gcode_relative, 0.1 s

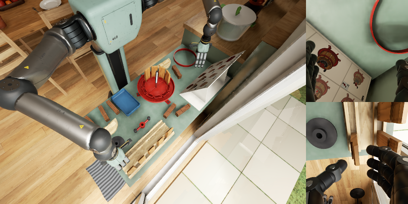R 565 -427 154, 4 0 -100, 100 -1 4, 32, tips 0 -26 145, 23 24 147, 0 24 146, -23 24 146. L 425 421 135, 0 1 -100, -67 74 0, 126, tips 0 76 145, 23 -74 147, 0 -74 147, -23 -74 147. Base. Camera 722 -365 912, -31 33 -89, 70 71 2

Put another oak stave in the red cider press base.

T1 G91 G1 X-0.2 Y0.5 Z-8.9 A0.0 B0.0 C0.0 S28.4
T1 M100 (thumb) 0.0 3.0 0.1
T1 M100 (index) 0.0 -3.6 0.1
T1 M100 (middle) 0.0 -1.7 0.1
T1 M100 (ring) 0.0 -2.6 0.0
